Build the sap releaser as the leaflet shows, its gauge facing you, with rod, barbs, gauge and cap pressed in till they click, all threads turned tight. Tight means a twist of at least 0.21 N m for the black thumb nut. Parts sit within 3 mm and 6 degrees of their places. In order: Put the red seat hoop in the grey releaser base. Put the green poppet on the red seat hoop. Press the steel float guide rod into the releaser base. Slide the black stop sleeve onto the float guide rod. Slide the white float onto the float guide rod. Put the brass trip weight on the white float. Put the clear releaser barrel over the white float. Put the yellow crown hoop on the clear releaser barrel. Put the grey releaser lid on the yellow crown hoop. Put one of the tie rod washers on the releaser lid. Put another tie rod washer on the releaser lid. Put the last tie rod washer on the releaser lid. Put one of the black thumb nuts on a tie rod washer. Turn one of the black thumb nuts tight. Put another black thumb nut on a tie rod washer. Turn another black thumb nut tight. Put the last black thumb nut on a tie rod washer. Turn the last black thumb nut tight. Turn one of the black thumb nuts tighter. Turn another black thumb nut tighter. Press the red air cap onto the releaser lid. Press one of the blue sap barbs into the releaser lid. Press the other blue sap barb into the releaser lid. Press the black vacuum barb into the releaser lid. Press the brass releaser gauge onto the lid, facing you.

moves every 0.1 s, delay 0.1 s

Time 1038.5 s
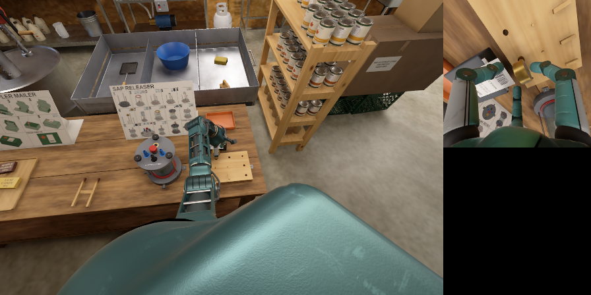C557 R493694372500600500419500441054t500464652i530518652m470517652e485629297 E454557

hold
Rt500502500i498499500m502499500
Rt500505500i496497500m504498500
hold
Rt500505500i496497500m504498500
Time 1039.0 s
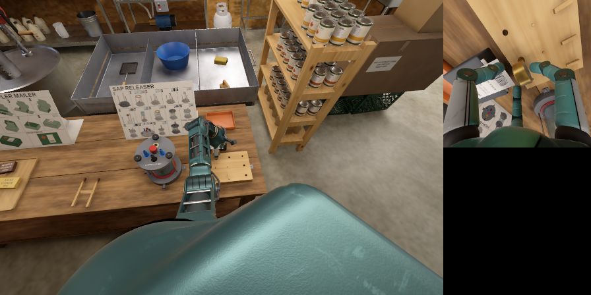C557 R493695372500600500419500441050t500467652i529517652m471517652e485629297 E454557

Rt500505500i496497500m504498500
Rt500505500i496497500m504498500
Rt500505500i496497500m504498500
Rt500504500i496497500m504498500
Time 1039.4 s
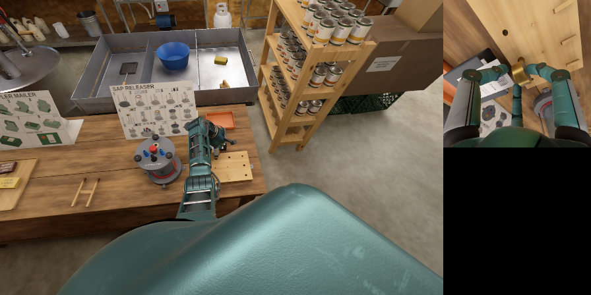C557 R493695372500600500419500441038t500473652i524514653m476514652e485629297 E454557

Rt500504500i496497500m504498500
Rt500504500i495497500m504498500
Rt500502500i499500500m504498500
Rt500505498i492495496m507496497
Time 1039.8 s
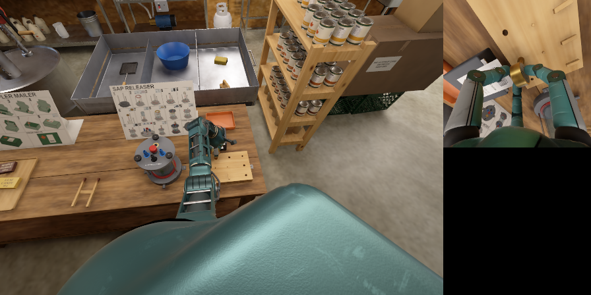C557 R493695372500600500419500441029t500478653i520512653m480511653e485629297 E454557

Rt500517492i477487486m520488488
Rt500527485i466480475m531482477
Rt500527483i462478471m532481474
Rm528484477
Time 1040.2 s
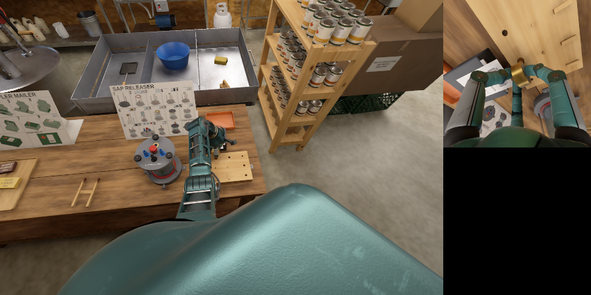C557 R493695372500600500419500441016t500488649i521512652m490506648e485629297 E454557

R500499501500500500500t500518488i460477470m524486480
Rt500516489
hold
R500497501
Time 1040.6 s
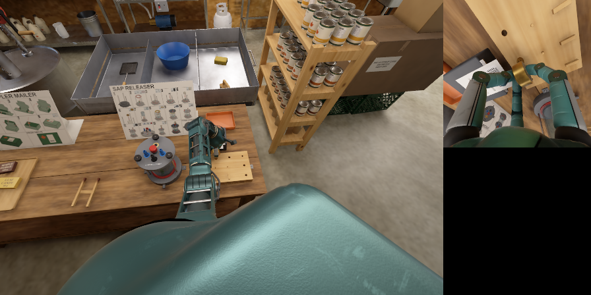C557 R493695372500600499419499441013t500491647i522513653m492505647e485628297 E454557

R500488501
R500477501
R500467501
R499463499
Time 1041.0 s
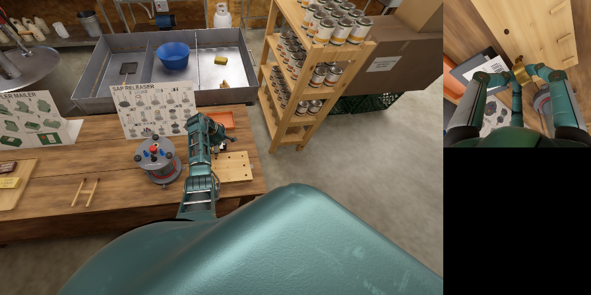C557 R493688373500600500419500441012t500492646i522513653m492505647e485629297 E454557

R494466499
R486471499
R474471499499501500500
R464468499
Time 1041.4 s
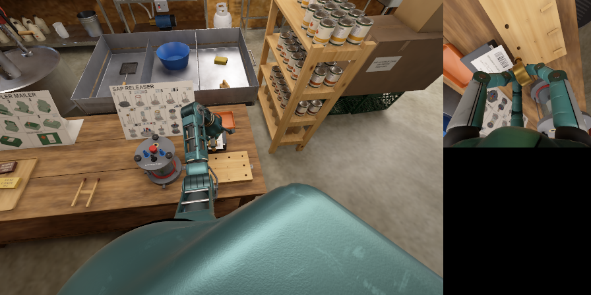C557 R488674372500600500419500441012t500492646i522513653m492505647e484628297 E454557

R456464499
R452461498499500500500
R451460498
R452460498499500501500
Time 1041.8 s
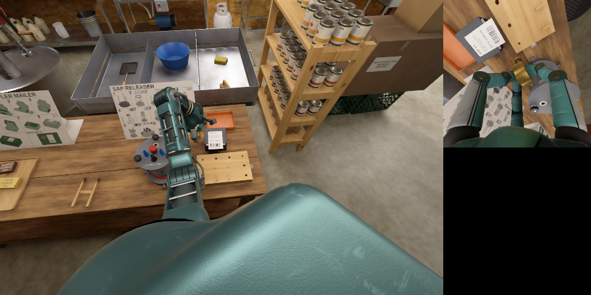C557 R469658372500600499419500442012t500492646i522513653m492505647e474623301 E454557

R454461498
R455464498499501501500
R455472498
R455480499499500500500
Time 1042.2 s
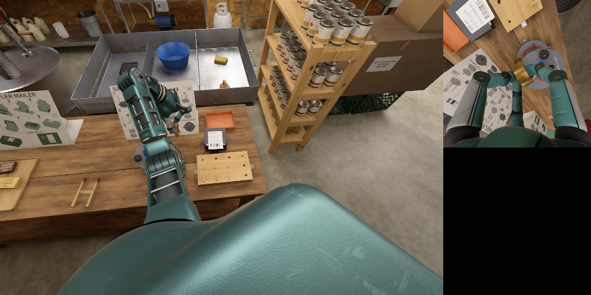C557 R449642371499600499418498443012t500492646i522513653m492505647e462612306 E454557

R454491498499500500500
R455501498499500501500
R464511498
R476517499
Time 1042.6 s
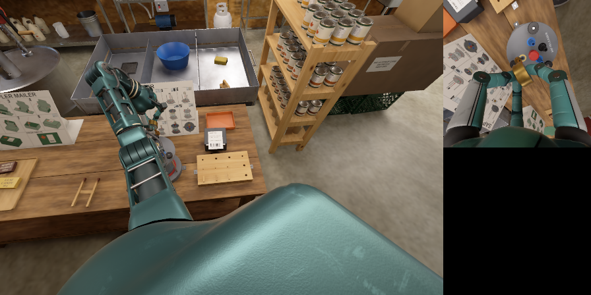C557 R430640370499600497418497442012t500492646i522513653m492505647e451601308 E454557

R488524500
R496528501
R501526500
R501518500
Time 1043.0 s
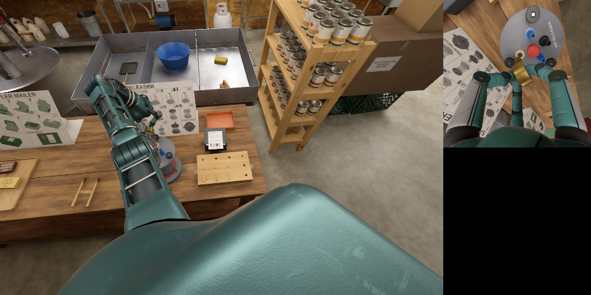C557 R425651370499600497418497442012t500492646i522513653m492505647e448599307 E454557

R500509500
hold
hold
hold
R501500500498501501500
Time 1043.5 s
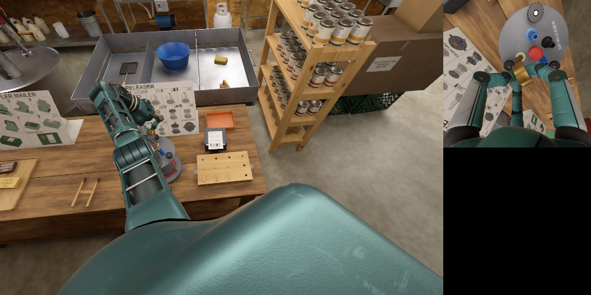C557 R425654370498600497418497442012t500492646i522513653m492505647e448600307 E454557

R501501500497501502500
R501501500497501502500
R500501499496501502500
R500500499496501502500
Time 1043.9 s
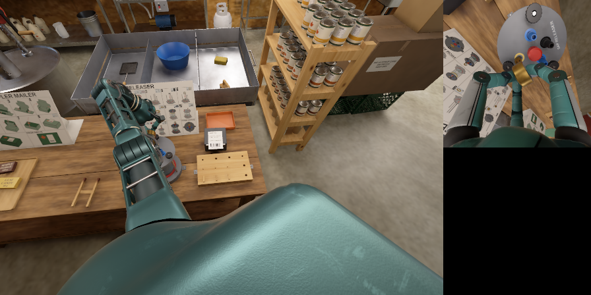C557 R425655370496600494418493444012t500492646i522513653m492505647e449599308 E454557

R501500499497501502500
R501500500498500502500
R500500500499500501500
R500501500
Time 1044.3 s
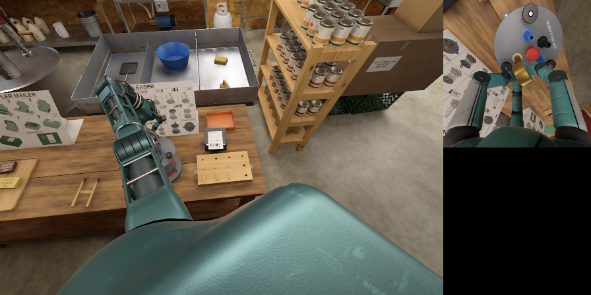C557 R426655370493599489417488445012t500492646i522513653m492505647e449596310 E454557

R500503500
R500504500
R500503500
R500503500
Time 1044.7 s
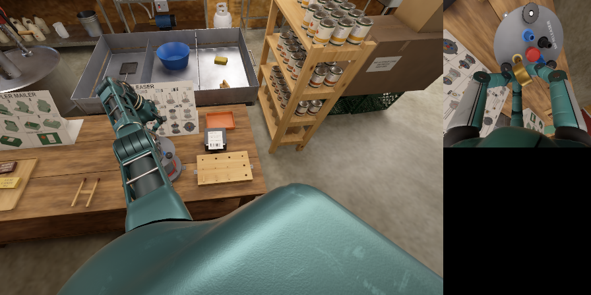C557 R426656370493599489417488445012t500492646i522513653m492505647e449596310 E454557

R500504499
hold
hold
R500500500
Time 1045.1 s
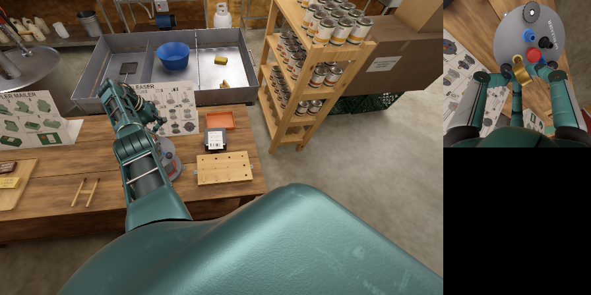C557 R425657370493599489417488445012t500493646i523513653m492505647e449596310 E454557

hold
hold
R500501500
R500503500
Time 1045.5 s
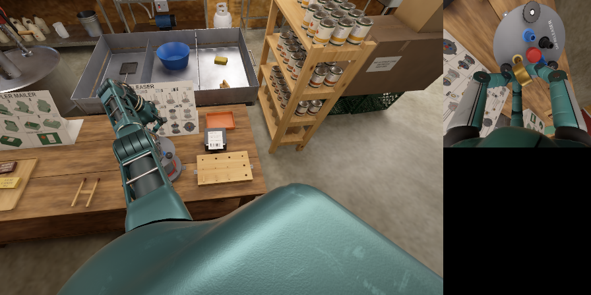C557 R425658370493599489417488445012t500493646i523513653m492505647e449596310 E454557

R500505500
R500505500
R500505499
R500507499
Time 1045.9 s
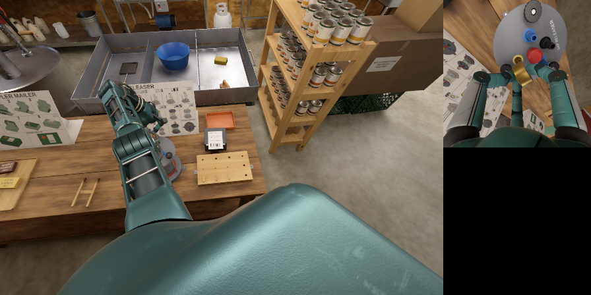C557 R425659370493599489417488445012t500493646i523513653m492504647e449595310 E454557

R500509500
R500511500
R500513499
R501514499
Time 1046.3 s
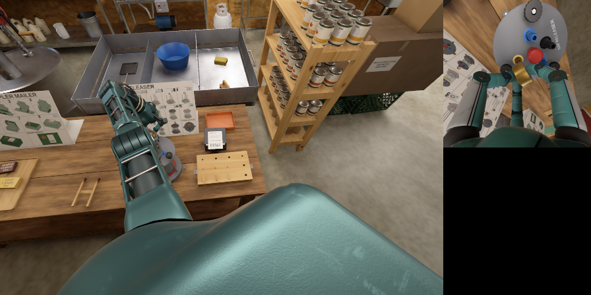C557 R425659371493599489417488445011t500493645i523513653m492504646e448594312 E454557

R500514499
R500513499
R500508499
R500503499
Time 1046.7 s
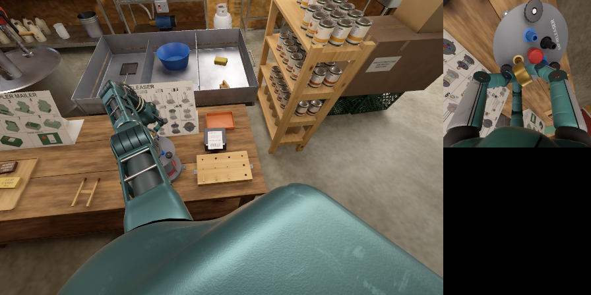C557 R425659371492599489417488445011t500493645i523513653m493504646e448593312 E454557

R500498499
R500493498
R500493498
hold
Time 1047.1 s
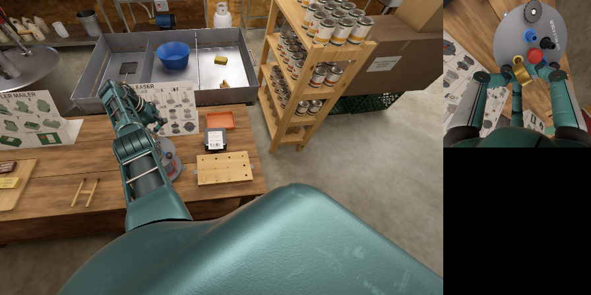C557 R426659369493599488417488445011t500493645i523513653m493504647e450596309 E454557

hold
R500496499
R500499499t500513492m522487481
R500500499t500504497i469482480m513493490
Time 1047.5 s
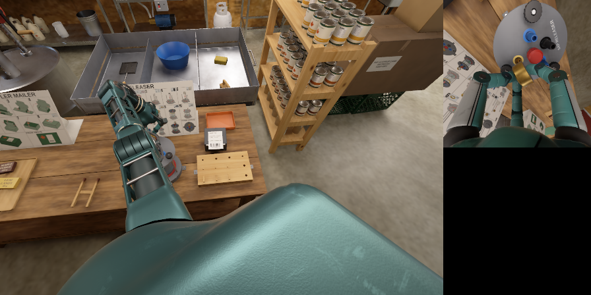C557 R426659369493599489417488445011t500493646i523513653m493504647e450596309 E454557

Rt500486504i490494494m493504501
Rt500474506i506503499m479512505
Rt500472507i508505500m476514506
Ri509505500m480512504
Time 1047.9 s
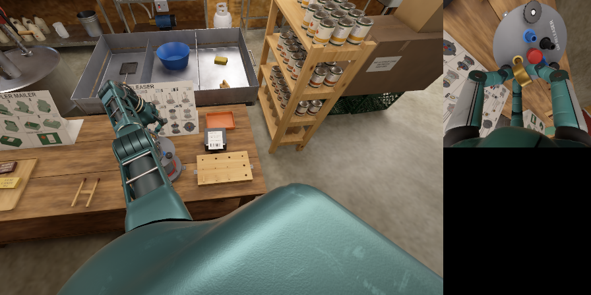C557 R425659369493599489417488445026t500480649i523513652m486508648e449595310 E454557

Rt500495501i505503500m492505501
Ri501501500m499501500
hold
hold
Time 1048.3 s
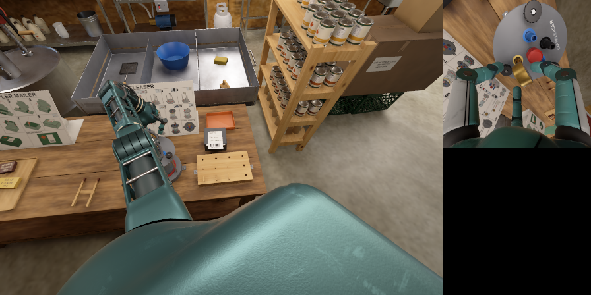C557 R425659370493599489417488445056t500464653i531518652m469518652e449595310 E454557

R500490499
R500479499
R501473500
R504473499500498500500
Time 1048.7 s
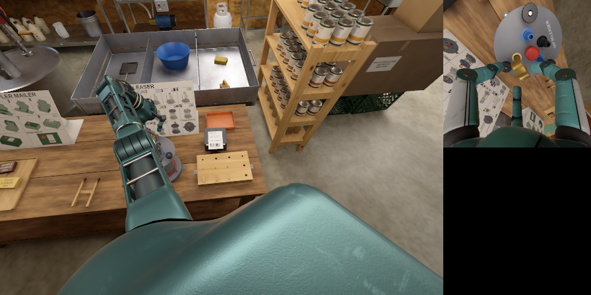C557 R425653369493599489417488445055t500464653i531518653m469518652e449596310 E454557

R514476498501494500500
R525483495502490500500
R538488492503486499500
R548491490504482499500
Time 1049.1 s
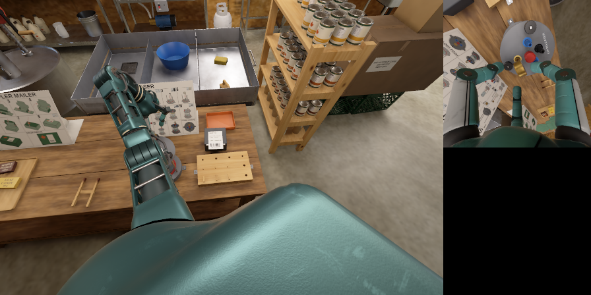C557 R433644368494599491424490436055t500464653i531518653m469518652e453603308 E454557

R552492489504479499500
R552492489504479498500
R547493491504481498500
R539494493503484498500
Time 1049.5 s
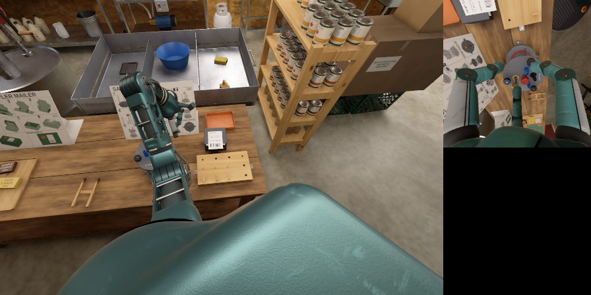C557 R455640364498600497446496416055t500464653i531518653m469518652e465619302 E454557

R531495494502488498500
R523496495501491498500
R513498498500494499500
hold
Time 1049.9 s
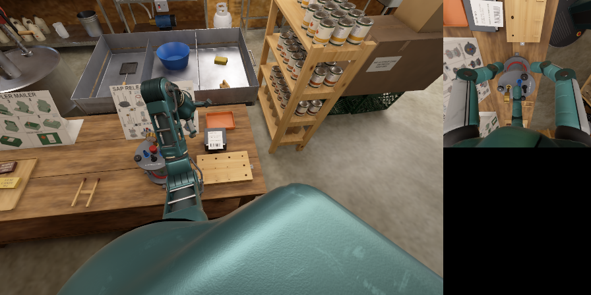C557 R467638362500600500461500408055t500464653i531518653m469518652e474625299 E454557

R500500500500500500500
hold
hold
hold
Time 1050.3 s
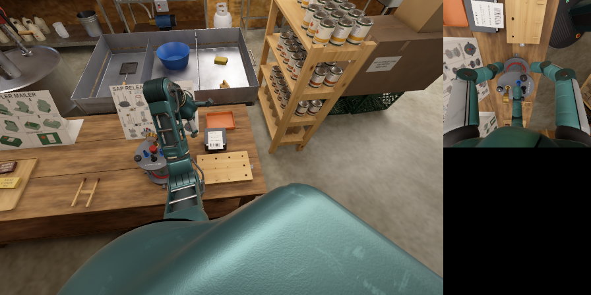C557 R468638362500600500462500407055t500464653i531518653m469518652e474625299 E454557

hold
hold
hold
hold
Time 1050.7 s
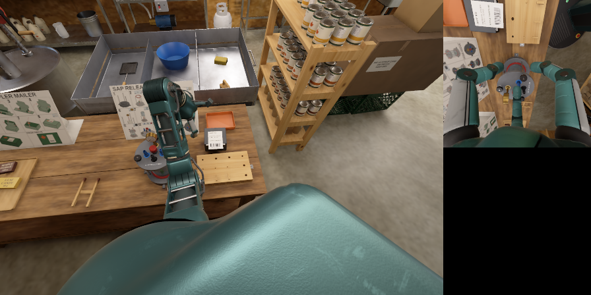C557 R468638362500600500462500408055t500464653i531518653m469518652e474625299 E454557

hold
hold
hold
hold
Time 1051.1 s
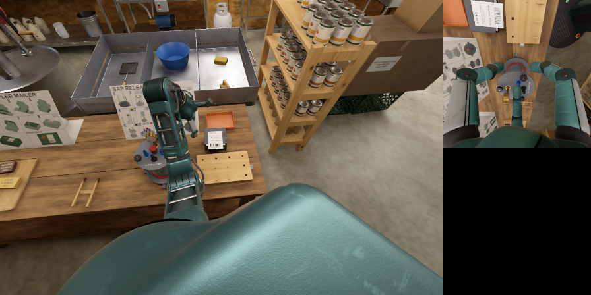C557 R468638362500600500462500408055t500464653i531518653m469518652e474625299 E454557

done
